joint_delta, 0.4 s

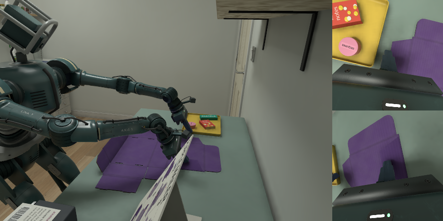R joints 76 4 -72 38 66 -54 36, 722 -34 24, 51 27 -81, 3 -95 -30, 0. L joints 78 21 -74 51 55 -67 33, 715 210 34, 50 7 -86, 4 -100 -6, 0. Torso joints 314. Base. Camera 789 -811 523, -18 92 -35, 98 19 2

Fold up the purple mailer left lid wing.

R493481501463509509478501 L482496500480495519495501 B500500500
